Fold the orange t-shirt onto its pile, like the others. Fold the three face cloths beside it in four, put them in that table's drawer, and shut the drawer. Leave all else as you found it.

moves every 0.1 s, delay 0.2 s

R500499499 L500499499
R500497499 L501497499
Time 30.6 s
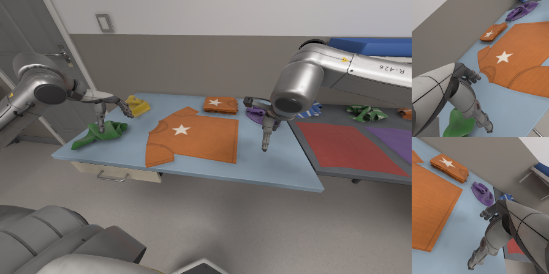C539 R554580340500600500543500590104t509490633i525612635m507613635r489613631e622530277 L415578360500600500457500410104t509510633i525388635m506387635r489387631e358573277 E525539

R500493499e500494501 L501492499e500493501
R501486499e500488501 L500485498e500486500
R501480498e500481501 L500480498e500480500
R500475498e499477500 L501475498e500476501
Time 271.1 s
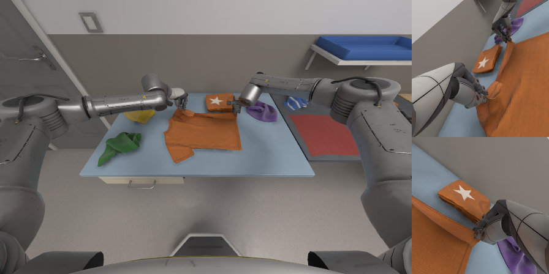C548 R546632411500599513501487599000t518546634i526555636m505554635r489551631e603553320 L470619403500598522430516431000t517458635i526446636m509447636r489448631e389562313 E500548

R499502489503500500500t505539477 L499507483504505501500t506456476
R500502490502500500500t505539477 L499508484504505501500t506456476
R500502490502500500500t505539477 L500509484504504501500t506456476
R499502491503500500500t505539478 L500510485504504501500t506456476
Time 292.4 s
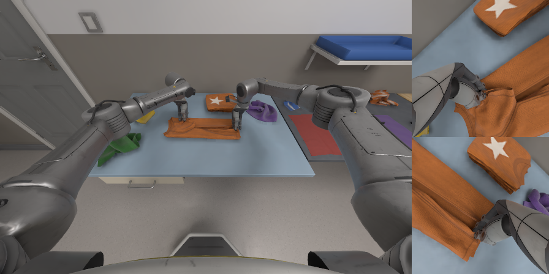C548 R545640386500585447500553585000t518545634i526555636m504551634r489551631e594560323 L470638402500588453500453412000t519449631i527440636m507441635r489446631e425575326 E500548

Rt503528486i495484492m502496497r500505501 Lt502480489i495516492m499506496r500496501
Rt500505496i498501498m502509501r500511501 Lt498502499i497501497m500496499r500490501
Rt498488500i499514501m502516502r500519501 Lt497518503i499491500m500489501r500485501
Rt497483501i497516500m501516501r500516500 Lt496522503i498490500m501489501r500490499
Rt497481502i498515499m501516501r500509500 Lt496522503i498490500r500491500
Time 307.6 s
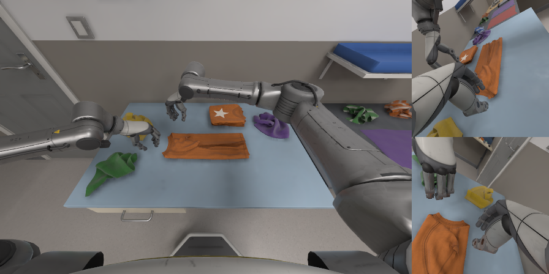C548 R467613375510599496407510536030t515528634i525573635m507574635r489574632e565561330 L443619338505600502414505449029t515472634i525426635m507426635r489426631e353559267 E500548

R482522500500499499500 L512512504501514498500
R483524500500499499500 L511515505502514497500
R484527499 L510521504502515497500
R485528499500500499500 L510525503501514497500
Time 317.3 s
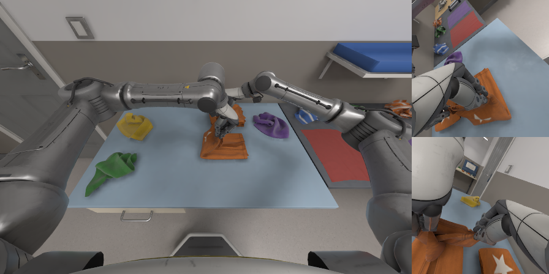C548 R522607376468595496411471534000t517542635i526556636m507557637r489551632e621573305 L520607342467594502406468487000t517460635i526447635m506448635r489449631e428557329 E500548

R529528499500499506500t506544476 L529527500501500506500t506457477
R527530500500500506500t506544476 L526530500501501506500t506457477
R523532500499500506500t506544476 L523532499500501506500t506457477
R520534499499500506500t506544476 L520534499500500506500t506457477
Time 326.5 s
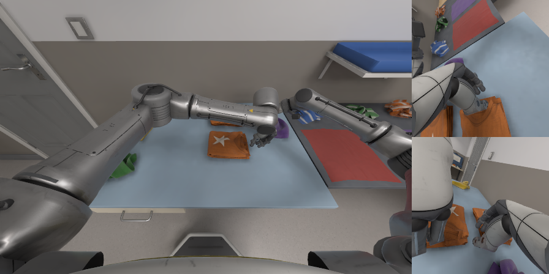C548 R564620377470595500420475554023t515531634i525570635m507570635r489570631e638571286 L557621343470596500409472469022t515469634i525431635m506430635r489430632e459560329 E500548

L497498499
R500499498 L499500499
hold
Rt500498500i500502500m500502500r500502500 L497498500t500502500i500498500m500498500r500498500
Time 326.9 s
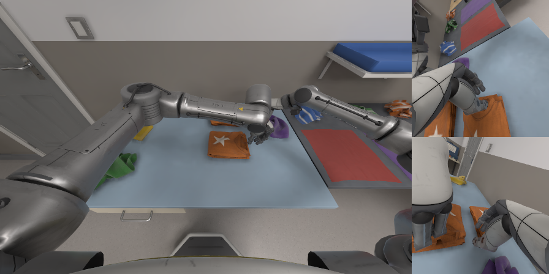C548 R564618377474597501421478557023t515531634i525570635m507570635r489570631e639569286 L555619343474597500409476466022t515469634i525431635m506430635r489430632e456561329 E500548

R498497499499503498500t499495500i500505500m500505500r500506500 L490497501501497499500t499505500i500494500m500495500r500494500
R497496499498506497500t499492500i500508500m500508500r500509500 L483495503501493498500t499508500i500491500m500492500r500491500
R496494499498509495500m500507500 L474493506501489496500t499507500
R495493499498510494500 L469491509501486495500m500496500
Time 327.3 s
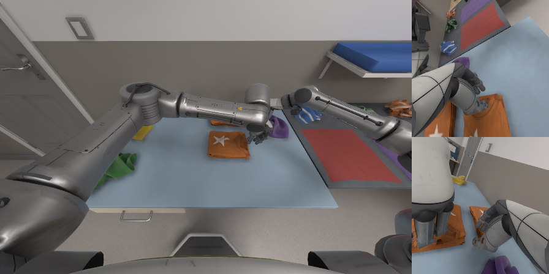C548 R564618377475597500422479559026t515529634i525572635m507572635r489572631e638569286 L553619344474597500410476465026t515470634i525429635m506428635r489428632e454560330 E500548

R494493498497512493500 L467491511502485495500
R494495498497512493500 L468493513502485495500
R493496498498512493500e496495507 L469495514501485496500
R493497499498512493500 L471496515501485496500
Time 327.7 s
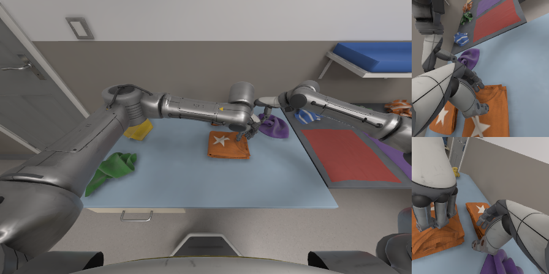C548 R562615377484599499432489572039t514523634i525578635m507579635r489579631e639565288 L541615348482598497418484446039t514477634i525422635m507421635r489420632e437563330 E500548

R492496499498512493500 L472497515501485496500
R492498498497512494500 L473498516501485496500
R491499498497510495500 L475499518500485498500
R491501498496509495500 L477500519499485499500e488498498
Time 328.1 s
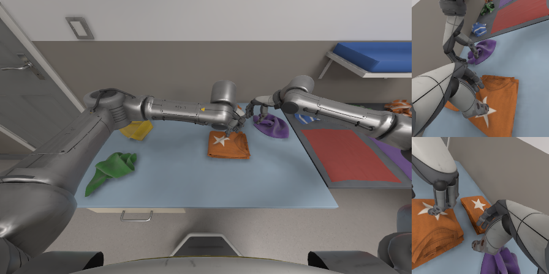C548 R561614376493600498443497582039t514523634i525578635m507579635r489579631e637564290 L530614354489599496429489430039t514477634i525422635m507421635r489420632e429565329 E500548

R491502498496509496500 L478502521498485500500e493498499
R489502498496509496500 L478504523498484500500
R488503498496509496500 L479505524498484500500
R488504498496508496500 L481505525498485500500
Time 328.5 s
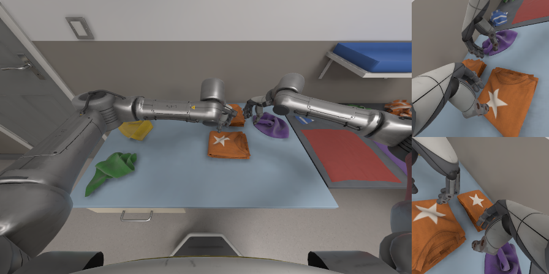C548 R558615376499600493456505589039t514523634i525578635m507579635r489579631e634564295 L521614362493599492446489416039t514477634i525422635m507421635r489420632e422565327 E500548

R490504498497507496500 L485505521498488500500
R492503498498505497500 L490504515499491500500
L494501508
hold
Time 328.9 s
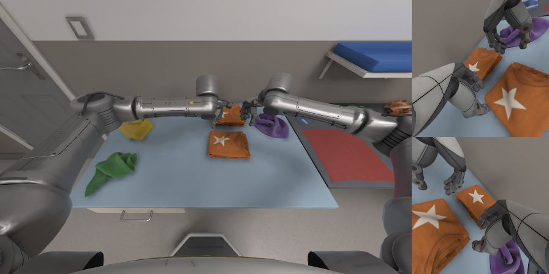C548 R553617375503599487468513594039t514523634i525578635m507579635r489579631e628566300 L513617373495599486467486407039t514477634i525422635m507421635r489420632e422567327 E500548

R499499499
hold
hold
hold
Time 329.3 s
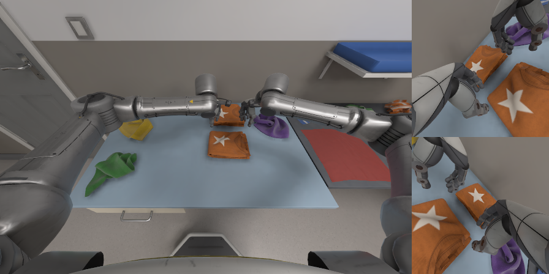C548 R552617375504599487469514594039t514523634i525578635m507579635r489579631e628566301 L512618375495599487469486406039t514477634i525422635m507421635r489420632e421567327 E500548

R499499498 L499499498500499500500
R498499496 L498499496 B502499500
R497499494 L497499494500500500500 B504498500
R497499493 L497500493 B506497500
R496500492 L496500492 B508496500
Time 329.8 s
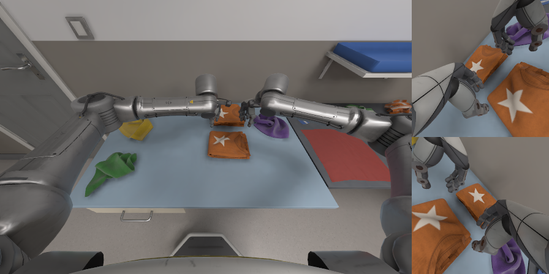C548 R552617374504599487469514594039t514523634i525578635m507579635r489579631e628567301 L512617374495599487470486406039t514477634i525422635m507421635r489420632e421567327 E500548

R495499489 L494499490 B510496500
R494499488 L494499488 B511495500
R493499486 L493499486 B512494499
R493499485 L493499485 B514494499
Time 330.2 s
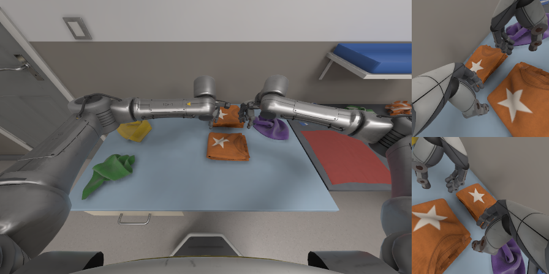C548 R550618371504599487469514594039t514523634i525578635m507579635r489579631e629567300 L510618371495599487469486406039t514477634i525422635m507421635r489420632e418568326 E500548

R493499485 L493499484e492498498 B515494500
R492499485 L492500485 B515493500
R492499485 L492499485 B514493500
R493499484 L493499484 B514493500
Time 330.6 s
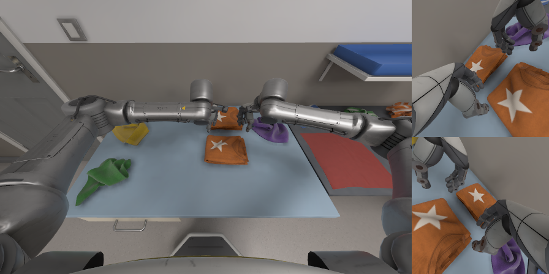C548 R548617366504599487469514594039t514523634i525578635m507579635r489579631e629568299 L508618365495599487469486406039t514477634i525422635m507421635r489420632e415568325 E500548

R492499484 L493499484 B514494500
R493499486 L493499486 B513494500
R494499488 L494499488 B512495499
R494499488 L494499489 B510495500
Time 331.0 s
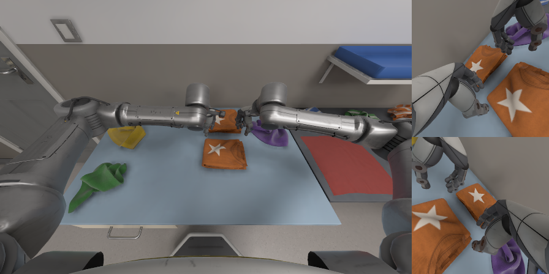C548 R545617359504599487469514594039t514523634i525578635m507579635r489579631e630569299 L504618358495599487469486406039t514477634i525421635m507421635r489420632e410569324 E500548

R495499489 L496499490 B509496500
R496499492 L496499492 B507497500
R497499495e499497502 L497499494 B505498500
R498499497 L498499496
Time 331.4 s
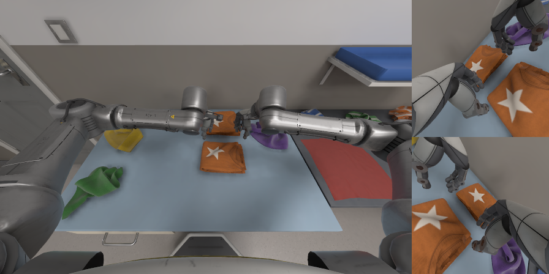C548 R543618355504599487469514594039t514523634i525578635m507579635r489579631e630569298 L503618355495599487469486406039t514477634i525422635m507421635r489420632e408569322 E500548

R499498498 L499499497
hold
hold
hold
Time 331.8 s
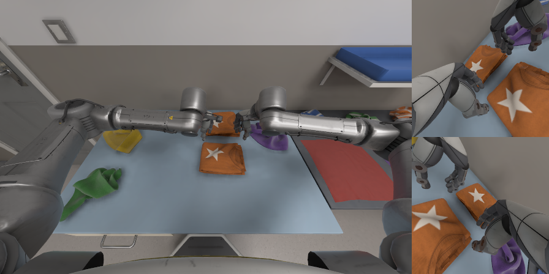C548 R543617354504599487469514594039t514523634i525578635m507579635r489579631e630568298 L502617353495599487469486406039t514477634i525421635m507421635r489420632e408569322 E500548

R496505500499501501500t500503500i500499500m500499500r500499500 L500505502499499499500t500498500i500501500m500501500r500502500
R493510501499502502500i500496500m500496500r500496500 L501510503499498498500t501496500i500504500m500504500r500504500
R490516502498503502500t501510498m500498499 L501516505498497497500t501490498i500504499m500503499
R489521503497504503500t500502500i500499500m500499500r500499500 L502521506497496496500t500499500i500501500m500501500r500501500
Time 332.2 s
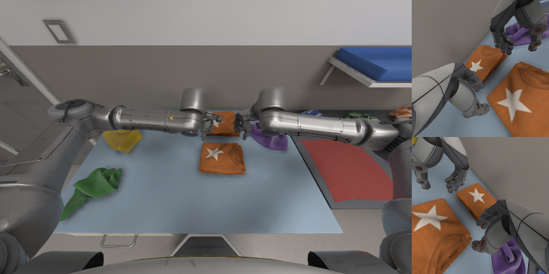C548 R542618354503599486470514594039t514524634i525578635m507579635r489579631e629569299 L502618354496599486470485406039t514477634i525422635m507421635r489421632e408570322 E500548

R491524502497505504500t500501500i500499500r500499500 L501524505497495496500t500499500i500501500m500501500r500501500
R494524502498505504500t500508498i500494499m500497500 L501524503498496496500t500490498i500506499m500504499
R497524501499503502500t500498500i500499500m500498500 L501524501499497497500t500501500i500500501m500501500
R498524499 L500524500i500499500
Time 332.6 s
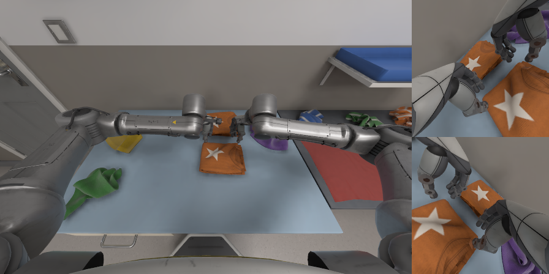C548 R538628355497598482475517595031t515528634i525575635m507577635r489576631e626578299 L504628356502598481475483405031t515472634i525425635m506424635r489424632e408578320 E500548

R498520499 L500521499i500497501
R499514499 L500514499
R500507499i500501500 L499507499
hold
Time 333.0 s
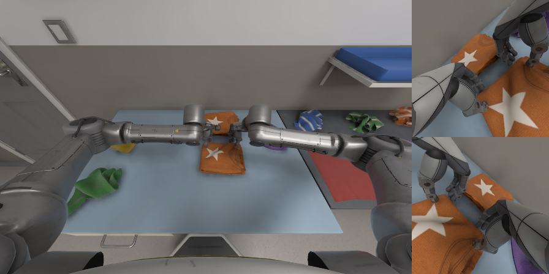C548 R537638355496598481476518596031t515527634i525574635m507575635r489575631e624583298 L504638356504598481476482405031t515473634i525425635m507425635r489425632e409584318 E500548

hold
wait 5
R499500499 L500500499
L500502499
R499501499 L500503499
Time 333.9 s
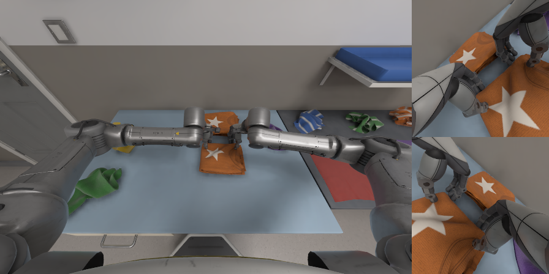C548 R537639355496598481476517596032t515527634i525575635m507575635r489575631e624584298 L504639356504598481476483404032t515473634i525425636m507425635r489425632e409585318 E500548

R499501499 L500503498
R500501499 L499503498
R500501499 L499503498
L499504498
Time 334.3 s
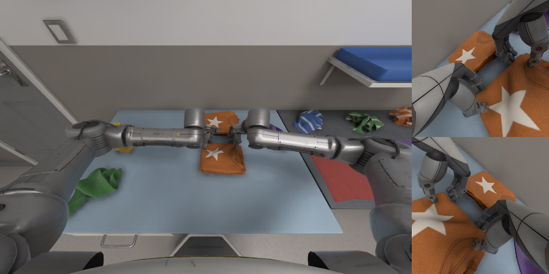C548 R537640355496598481476517596032t515527634i525575635m507575635r489575631e624584298 L504640356504598481476483404032t515473634i525425636m507425635r489425632e409586317 E500548

R499501498 L500504499
R499502498 L500503499
L500502498
L500502498t500500501
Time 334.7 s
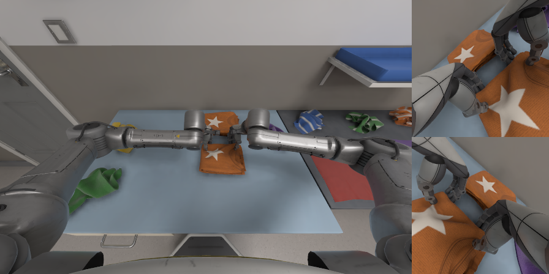C548 R537640355496598481476517596032t515527634i525575635m507575635r489575631e624585298 L504642356504598481476483404031t515473634i525425636m506426635r489425632e409587317 E500548

R500500499
L499502498m500499501
hold
hold
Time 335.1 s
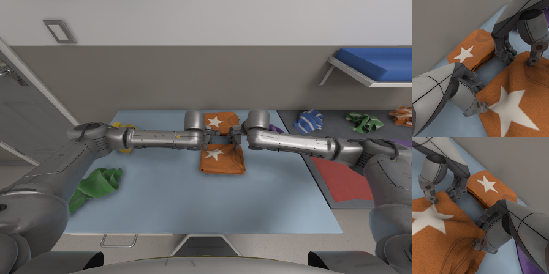C548 R537641355496598481476517596032t515527634i525575635m507575635r489575631e624585298 L504642356504598481476483404031t515473635i524425636m506426635r489425632e409587317 E500548

Lt500501500i501500500
Lm500499502
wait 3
L499503498t500501499i499500500m500498501
R499501500
R499502501 Lm500497501
R499503502
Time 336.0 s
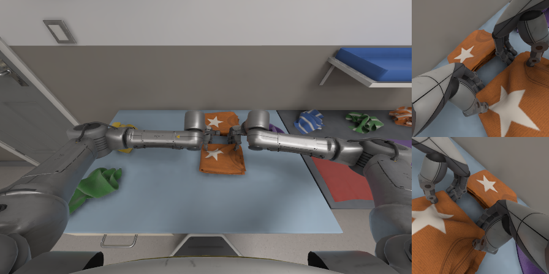C548 R537641355496598481476517596032t515527634i525575635m507575635r489575631e624585298 L504642356504598482476483404032t515474634i525425636m506426635r489425632e409587317 E500548

R499503501
R500503499 Lt500500501
R500503498m500501501 Lt500498500i500502499m500500501r500503500
Lt500493499i500505499m500502500r500506500
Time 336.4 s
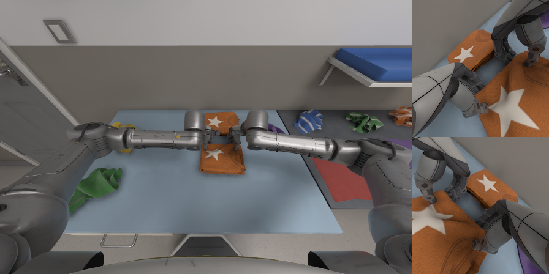C548 R537642356496598481476517596032t515526634i525574635m507574634r489575631e624586298 L504642356504598482476483404032t515474634i524425636m506426635r489425632e409587317 E500548

Rm500502501 Lt501490498i500507499m500504500r500506500
Rm500502502 Lt500493499i500504500m500502500
Lt500497500m500501500r500503500
Rt500501501m500503502 Lt499500500r500503500
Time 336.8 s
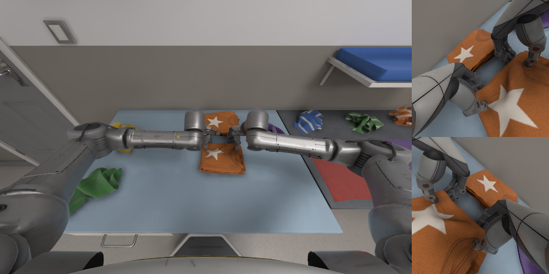C548 R537642356496598482476517596032t515526634i525574635m507573634r489575631e624586298 L504642356504598481476483404021t516468633i525431635m506430634r489431632e409587317 E500548

Lr500503500
Lt499501500m500500501
Rt501504499i500497500m500498501r500496500 Lt500492498i500505499m500503500
R500503497t501507499i500496500m500496500r500495500 L500502497t502478493i499512496m500507498
R500502496t501507499i500496500r500495500 L499503496t504465485i498520492m500511496r500501500
